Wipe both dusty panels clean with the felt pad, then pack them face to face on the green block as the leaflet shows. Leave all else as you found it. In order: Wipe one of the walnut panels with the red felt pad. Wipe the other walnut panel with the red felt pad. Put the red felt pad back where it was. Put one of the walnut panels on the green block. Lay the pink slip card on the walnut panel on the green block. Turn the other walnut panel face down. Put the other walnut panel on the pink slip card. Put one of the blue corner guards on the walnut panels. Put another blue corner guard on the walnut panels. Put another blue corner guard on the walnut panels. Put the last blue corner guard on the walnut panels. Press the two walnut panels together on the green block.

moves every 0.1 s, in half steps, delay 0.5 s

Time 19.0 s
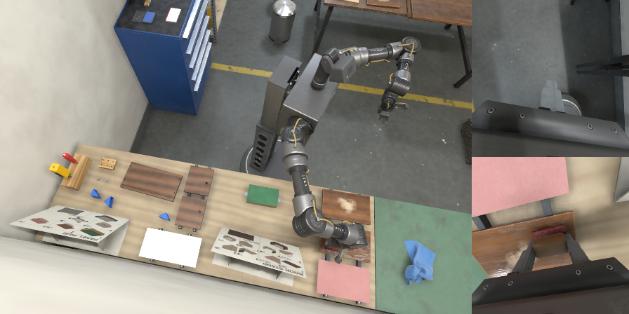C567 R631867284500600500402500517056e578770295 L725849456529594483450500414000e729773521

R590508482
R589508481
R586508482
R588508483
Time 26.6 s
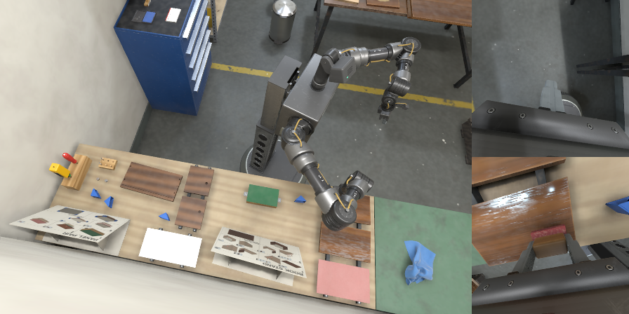C567 R643862343500600500402500517056e607769302 L725849456529594483450500414000e729773521

R501482416
R501486442
R500494474
hold
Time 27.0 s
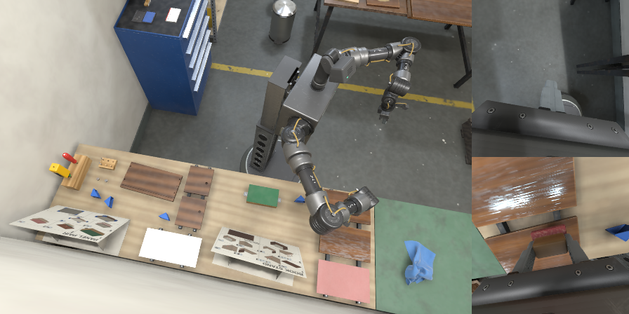C567 R643857321500600501402500517056e593766298 L725849456529594483450500414000e729773521

R499500502
hold
hold
R480490517
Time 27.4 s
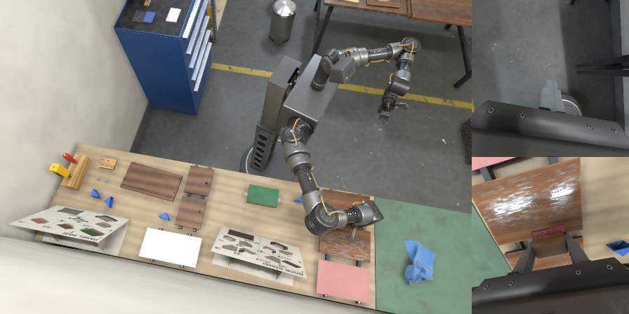C567 R644853305500600500402500517056e588764297 L725849456529594483450500414000e729773521

R458478537e468478499
R440468553e452470499
R434466559e448478499
R440472553e454488500
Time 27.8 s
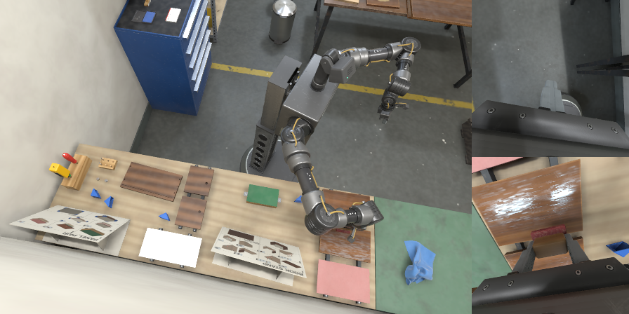C567 R644854305500600500402500517056e588764297 L725849456529594483450500414000e729773521

R452476540e466484503
R473486521e483486504
R492496508
R499500502
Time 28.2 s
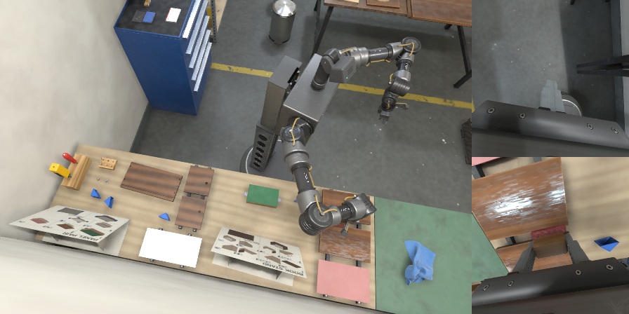C567 R632848315501600499402501517056e578759297 L725849456529594483450500414000e729773521

hold
B501500499
B506500491
B516500475
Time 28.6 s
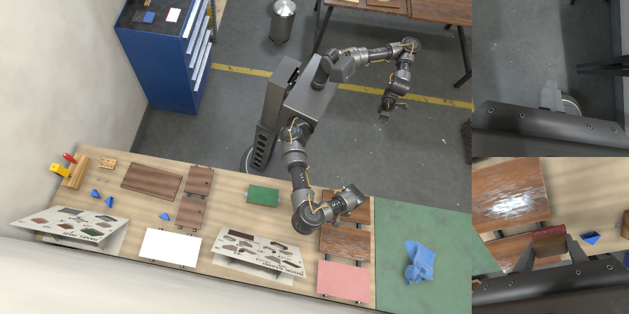C567 R626845320500600500402500517056e573757297 L725849456529594483450500414000e729773521

L502502496 B528499457
R503504493 L504504491 B537498444
R501506492 B542498436
B543497435
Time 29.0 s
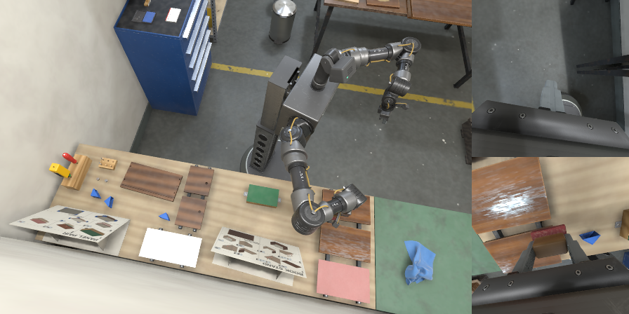C567 R626844320500600500402500518056e573757297 L725849456529594483449500414000e729773521

L497498501 B541498438
B535498448
B527499461
L500498504 B516499477
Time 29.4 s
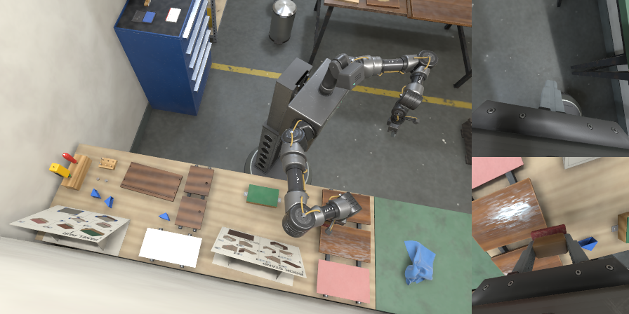C567 R618844309500600500405500531056e564757294 L735850430527594479438500421000e745773498

R500496504 B505500491
L498496510 B499500490
B498500479
L498498499 B498500466
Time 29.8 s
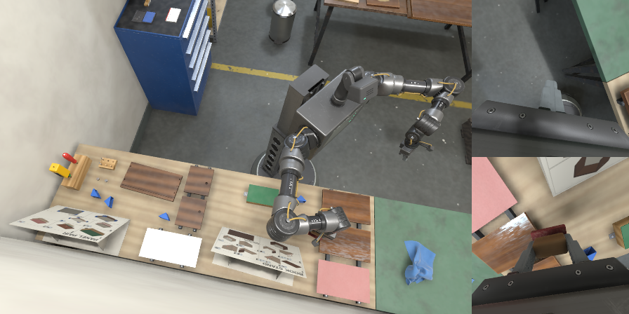C567 R605845296500600500412500547056e549757291 L742850394523594475425500433000e764773458

B498500454
B498500445
R496500500 L498500499 B498500437
B497500431
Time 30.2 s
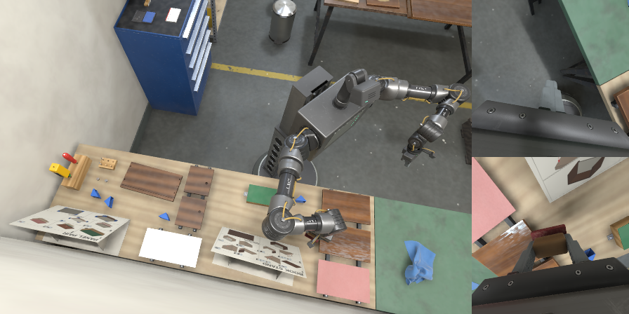C567 R601844295500600500414500551056e545757291 L742849388521594474423500437000e768773448

R498498504 B497500427
B497500424
L498500499 B497500423
B497500424
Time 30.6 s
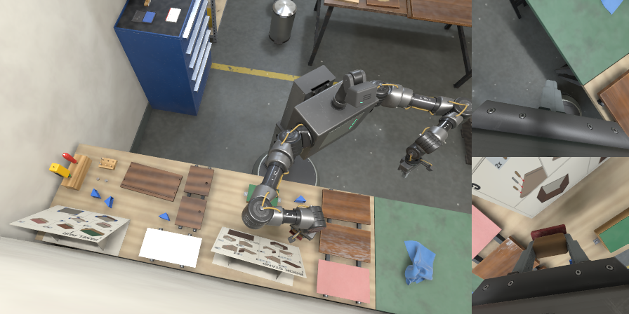C567 R580845298500600500422500563056e526757302 L733849369517594471414500449000e768773428

B497500427
B497500433
B498500441
B498500449
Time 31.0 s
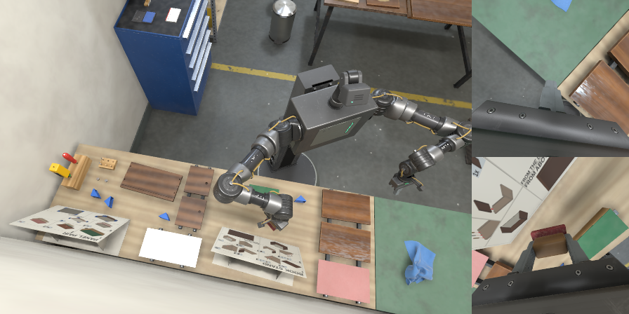C567 R550845311500600500438500579056e499757325 L715849346510594468405500469000e762773395

B499500459
L504500502 B499500471
R503498499 B499500483
R503498497 L504500500
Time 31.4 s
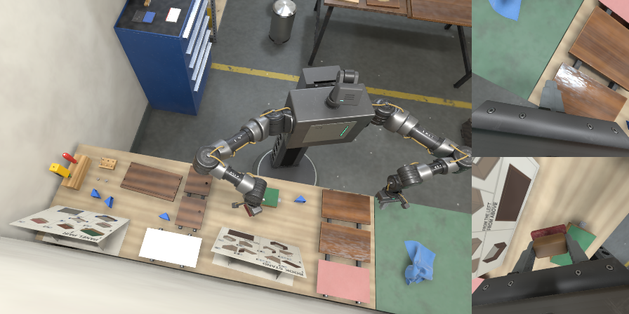C567 R524845328500600500456500590056e477757354 L693849327504594466401500490000e749773365

hold
R503500499
hold
L499500502
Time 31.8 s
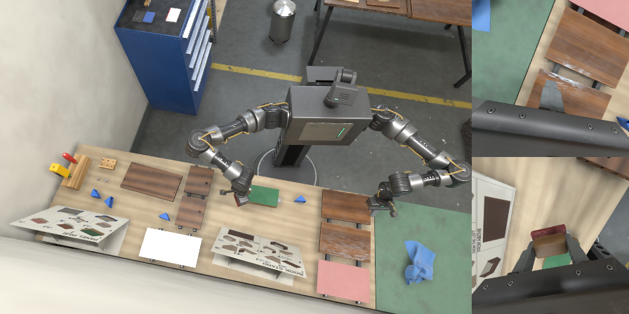C567 R512845339500600500467500594056e467757373 L680849319500594466400500501000e739773348

hold
hold
hold
hold
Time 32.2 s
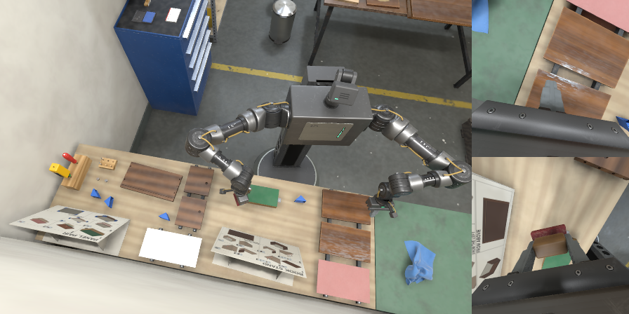C567 R513845339500600500467500594056e467757374 L680849319499594466400500502000e738773347

hold
R471520496500510500500
R441542490500522500500
R421556486500530500500
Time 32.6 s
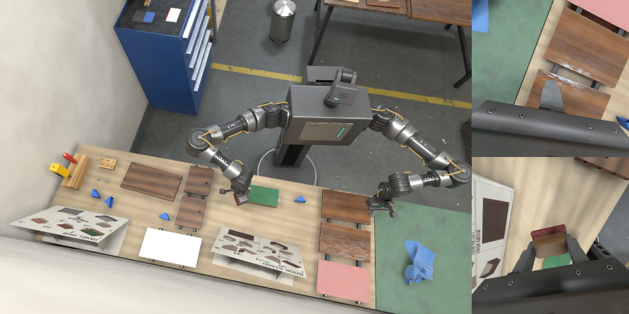C567 R513845339500600500467500594056e467757374 L680849319499594466400500502000e738773347

R411562484500532500500
R411562484499534502500
R416562483497532501500e487530520
R434564487497526501500e494532508
R454566491499518502500e499540497
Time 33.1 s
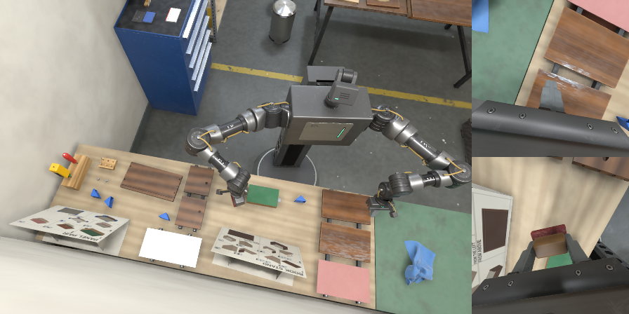C567 R507849338500600500474500597056e464760376 L680849319499594466400500502000e738773347

R476564496
R493554497
R500534500e500524496
R502514501498500499510e497518503
